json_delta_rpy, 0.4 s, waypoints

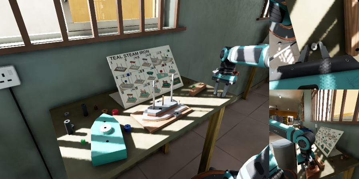R 388 -182 16, -3 14 -99, 97 23 0, 35. Camera -101 584 448, 82 -37 -44, -43 -90 -5

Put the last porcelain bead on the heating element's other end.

{"arm": {"position": {"x": -0.2, "y": -0.3, "z": 0.4}, "grip": 0.23}}
